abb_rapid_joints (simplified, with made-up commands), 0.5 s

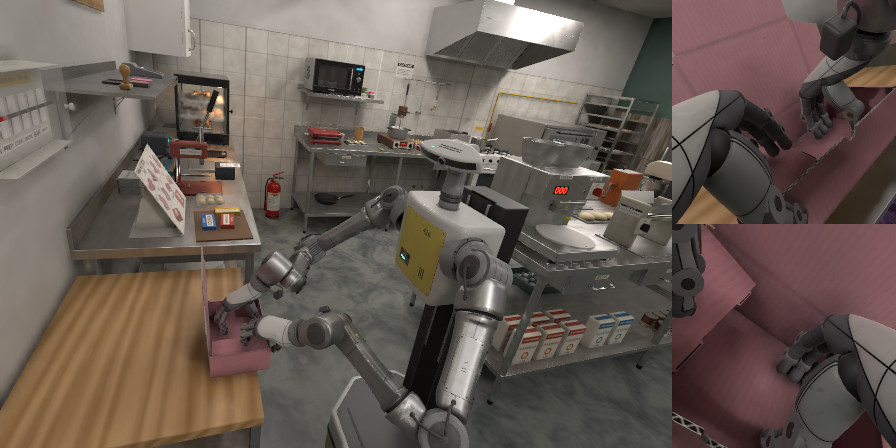R joints 44 25 -52 104 17 -89 64, 657 -57 18, 0 1 -100, 100 2 0, 58, tips 12 12 133, 25 87 135, 6 87 135, -12 89 131. L joints 25 37 -38 124 28 -56 41, 600 71 74, 18 -41 -89, -84 40 -36, 60, tips 12 -13 134, 25 -87 135, 7 -90 135, -11 -87 131. Torso joints 649. Base. Camera 730 831 785, -33 -85 -40, -94 31 13
T_ROB_R: MoveAbsJ [43.6,25.2,-51.7,104.5,17.5,-89.4,64.2], v10, fine, tool0;
T_ROB_R: g_MoveTo 58.3;
T_ROB_R: Set_thumb [12.4,12.2,133.3];
T_ROB_R: Set_index [24.7,87.0,134.9];
T_ROB_R: Set_middle [6.4,86.5,134.5];
T_ROB_R: Set_ring [-11.6,89.3,131.4];
T_ROB_L: MoveAbsJ [25.4,36.7,-37.5,123.9,27.7,-55.8,41.3], v10, fine, tool0;
T_ROB_L: g_MoveTo 59.7;
T_ROB_L: Set_thumb [12.3,-12.6,134.2];
T_ROB_L: Set_index [24.9,-87.3,135.4];
T_ROB_L: Set_middle [6.8,-89.7,135.1];
T_ROB_L: Set_ring [-11.2,-87.0,130.9];
Set_torso [648.5];
Set_base [0.0,0.0,0.0];

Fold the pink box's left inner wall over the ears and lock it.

T_ROB_R: MoveAbsJ [43.0,25.2,-52.2,103.7,17.2,-88.6,64.3], v20, fine, tool0;
T_ROB_R: g_MoveTo 58.2;
T_ROB_R: Set_thumb [12.5,14.1,133.6];
T_ROB_R: Set_index [24.6,88.3,135.1];
T_ROB_R: Set_middle [6.4,87.7,134.8];
T_ROB_R: Set_ring [-11.6,89.5,131.4];
T_ROB_L: MoveAbsJ [33.7,48.9,-43.9,121.2,51.7,-45.0,18.5], v100, fine, tool0;
T_ROB_L: g_MoveTo 69.9;
T_ROB_L: Set_thumb [11.5,-7.6,134.0];
T_ROB_L: Set_index [24.9,-94.0,135.4];
T_ROB_L: Set_middle [6.8,-93.8,135.2];
T_ROB_L: Set_ring [-11.1,-95.8,131.4];
Set_base [-0.1,0.2,0.0];
